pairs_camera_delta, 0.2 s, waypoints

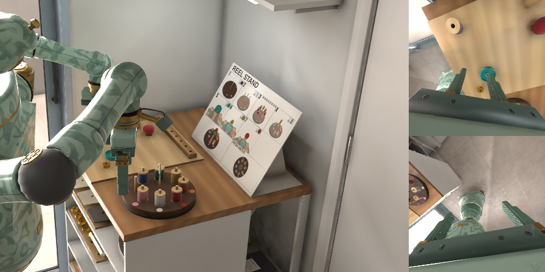R -168 80 1354, -5 88 47, 5 48 -88, 110. L -341 -40 2102, -5 88 47, 100 8 -5, 48. Base. Camera 1086, 5 -88 -47

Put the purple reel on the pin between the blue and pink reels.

R: position x=+0 y=+0 z=+0 | L: position x=-31 y=-14 z=+38 rotation rx=+1.0 ry=-7.8 rz=-4.3 | base forward=+0 left=+0 turn_left=+0.0
